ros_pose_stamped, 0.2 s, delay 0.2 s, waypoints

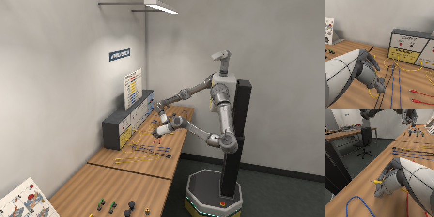R 458 -12 51, -59 -12 -80, -20 98 -1, 0, tips 18 39 122, 19 62 124, 7 47 70, -11 45 62. L 482 396 183, 35 -49 -80, -82 -58 0, 12, tips 16 -30 122, 18 -71 123, 6 -47 80, -11 -43 71. Base. Camera 133 1687 932, 22 -90 -37, -97 -25 2
right_pose: {position: {x: 0.4575, y: -0.0116, z: 0.0506}, orientation: {x: 0.093, y: -0.944, z: 0.035, w: 0.314}}
right_gripper: {position: 0.0000}
right_thumb: {thumb_x: 0.0177, thumb_y: 0.0386, thumb_z: 0.1224}
right_index: {index_x: 0.0192, index_y: 0.0619, index_z: 0.1236}
right_middle: {middle_x: 0.0068, middle_y: 0.0472, middle_z: 0.0696}
right_ring: {ring_x: -0.0107, ring_y: 0.0449, ring_z: 0.0620}
left_pose: {position: {x: 0.4824, y: 0.3962, z: 0.1835}, orientation: {x: 0.841, y: -0.437, z: 0.283, w: 0.146}}
left_gripper: {position: 0.0122}
left_thumb: {thumb_x: 0.0164, thumb_y: -0.0305, thumb_z: 0.1221}
left_index: {index_x: 0.0179, index_y: -0.0712, index_z: 0.1231}
left_middle: {middle_x: 0.0065, middle_y: -0.0465, middle_z: 0.0798}
left_ring: {ring_x: -0.0106, ring_y: -0.0433, ring_z: 0.0709}
base: {forward: 0.0000, left: 0.0000, turn_left: 0.000}

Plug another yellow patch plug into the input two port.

right_pose: {position: {x: 0.4688, y: -0.0055, z: 0.1608}, orientation: {x: -0.136, y: -0.936, z: -0.047, w: 0.321}}
right_gripper: {position: 0.0005}
right_thumb: {thumb_x: 0.0187, thumb_y: 0.0482, thumb_z: 0.1184}
right_index: {index_x: 0.0211, index_y: 0.0522, index_z: 0.1188}
right_middle: {middle_x: 0.0068, middle_y: 0.0481, middle_z: 0.0685}
right_ring: {ring_x: -0.0108, ring_y: 0.0464, ring_z: 0.0603}
left_pose: {position: {x: 0.4823, y: 0.3961, z: 0.1835}, orientation: {x: 0.842, y: -0.435, z: 0.284, w: 0.147}}
left_gripper: {position: 0.0127}
left_thumb: {thumb_x: 0.0165, thumb_y: -0.0303, thumb_z: 0.1221}
left_index: {index_x: 0.0179, index_y: -0.0708, index_z: 0.1230}
left_middle: {middle_x: 0.0062, middle_y: -0.0469, middle_z: 0.0795}
left_ring: {ring_x: -0.0106, ring_y: -0.0434, ring_z: 0.0705}
base: {forward: 0.0000, left: 0.0000, turn_left: -0.001}
